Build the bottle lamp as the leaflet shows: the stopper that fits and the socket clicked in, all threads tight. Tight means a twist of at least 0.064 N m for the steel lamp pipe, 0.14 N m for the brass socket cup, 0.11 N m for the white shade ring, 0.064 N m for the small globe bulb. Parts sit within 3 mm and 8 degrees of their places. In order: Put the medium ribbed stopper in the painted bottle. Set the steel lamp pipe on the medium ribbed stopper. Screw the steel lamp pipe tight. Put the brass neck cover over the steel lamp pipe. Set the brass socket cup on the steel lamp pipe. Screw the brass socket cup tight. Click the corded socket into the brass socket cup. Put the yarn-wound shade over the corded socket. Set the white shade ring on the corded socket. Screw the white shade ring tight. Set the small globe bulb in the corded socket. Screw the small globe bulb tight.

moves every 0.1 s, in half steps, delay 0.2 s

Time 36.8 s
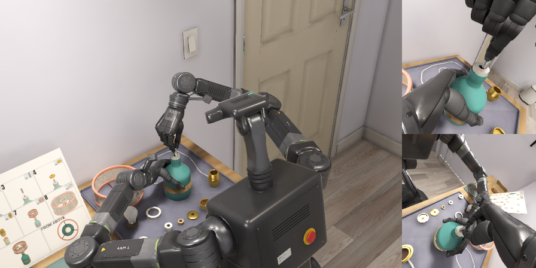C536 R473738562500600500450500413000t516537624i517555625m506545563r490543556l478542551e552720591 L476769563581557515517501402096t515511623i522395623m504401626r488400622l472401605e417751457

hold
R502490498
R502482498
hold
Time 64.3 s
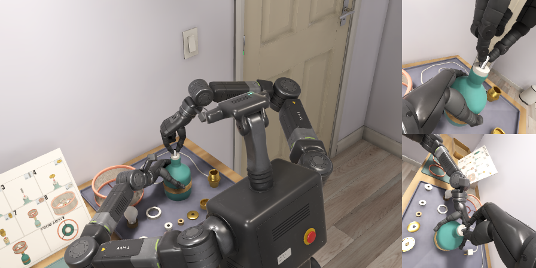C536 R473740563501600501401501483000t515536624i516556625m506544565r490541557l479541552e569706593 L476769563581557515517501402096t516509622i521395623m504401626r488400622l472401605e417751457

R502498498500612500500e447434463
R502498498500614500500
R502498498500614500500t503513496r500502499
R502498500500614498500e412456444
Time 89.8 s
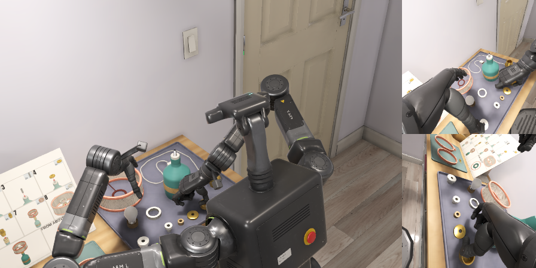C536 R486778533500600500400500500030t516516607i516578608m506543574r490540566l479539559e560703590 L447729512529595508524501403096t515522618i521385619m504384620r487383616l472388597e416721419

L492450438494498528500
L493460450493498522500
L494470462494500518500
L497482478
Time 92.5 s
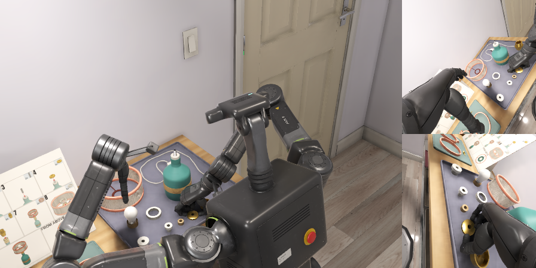C536 R487790533500600500400500500021t517521607i517572608m506543574r490540566l479539559e557713592 L442714492500600501526501403096t515522618i521385619m504384620r487383616l472388597e419714414

Rt500502499i500497499m500500497r500500497l501500497
Rt500504499i500497499m500500497
R502500500t501504499i501496499m500500497r500500497l501501497
R502502500m500500497r500500497
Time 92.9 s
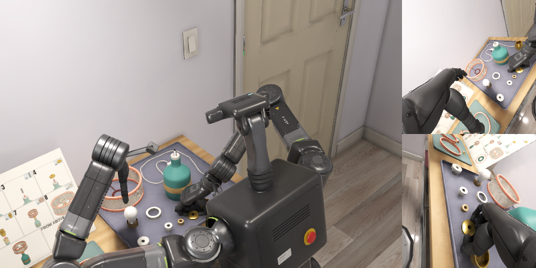C536 R487790533500600500400500500021t516521606i517571607m506543572r490540564l479539557e557713592 L442714492500600501526501403096t515522618i521385619m504384620r487383616l472388597e419714414

Rm500500497l500500498
Rm500500497r500500497l500500498
R502500500
Ri500495499m500500497r500501498l500501498
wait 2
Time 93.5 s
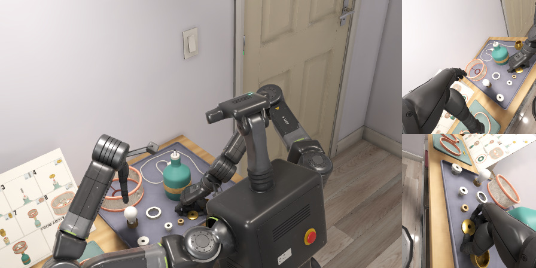C536 R487790533500600500400500500021t517522606i517571607m506544567r490540559l479540554e557714592 L442714492500600501526501403096t515522618i521385619m504384620r487383616l472388597e419714414

R502496500m500501499r500501499l500501499
R502494502
R502490500
R502488500
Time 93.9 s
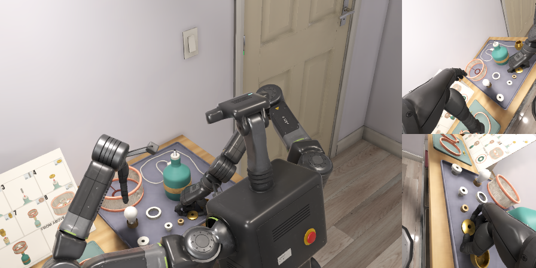C536 R487790533500600500400500500021t517522606i517571607m506544565r490541558l478541552e557713592 L442714492500600501526501403096t515522618i521385619m504384620r487383616l472388597e419714414

R502484500
R502480500
R502470500
R502458502
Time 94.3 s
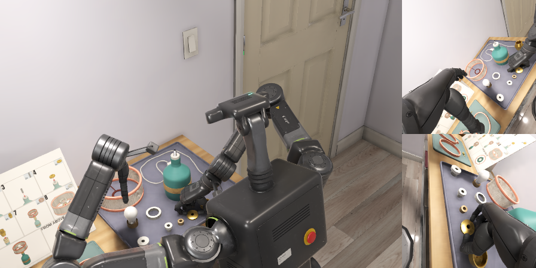C536 R487788533500600500400500500021t517522606i517571608m506545564r490542558l478541552e558712592 L442714492500600501526501403096t515522618i521385619m504384620r487383616l472388597e419714414

R499438504
R494422508e522434487
R485406514
R476398522
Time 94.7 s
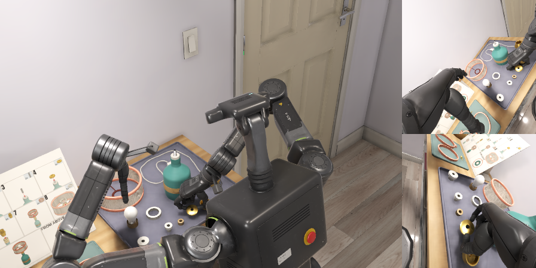C536 R486781534500600500400500500021t517522606i517570608m506545564r490542558l478541552e560706591 L442714492500600501526501403096t515522618i521385619m504384620r487383616l472388597e419714414

R472396531
R470398540
R470402548
R469406556e521476491
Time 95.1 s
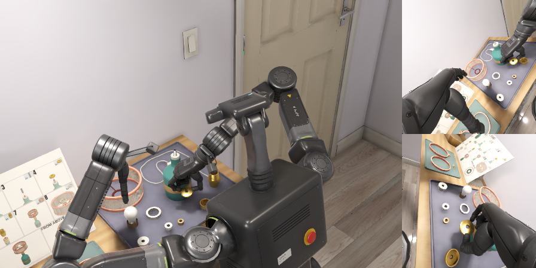C536 R482762538500600500400500500021t517522606i517570608m506545564r490542558l478541552e565693587 L442714492500600501526501403096t515522618i521385619m504384620r487383616l472388597e419714414

R471414562
R476422567
R482436567
R490454564
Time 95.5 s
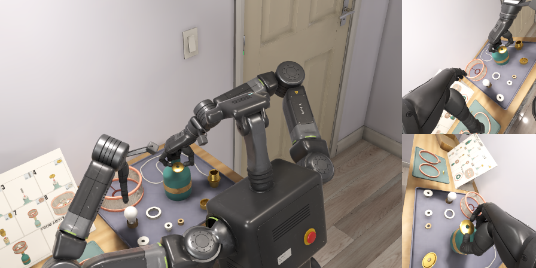C536 R476744548500600500400500500021t517522606i517570608m506545564r490542558l478541552e569688586 L442714492500600501526501403096t515522618i521385619m504384620r487383616l472388597e419714414

R498482554
R505508540
R509524521
R506524507e505508505
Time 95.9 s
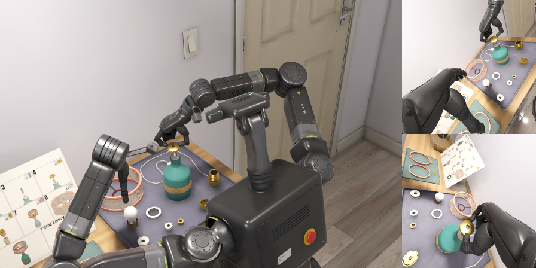C536 R473735560500600500400500500021t517522606i517570608m506545564r490542558l478541552e571690587 L442714492500600501526501403096t515522618i521385619m504384620r487383616l472388597e419714414

R504514499e500500500
hold
hold
R502498500
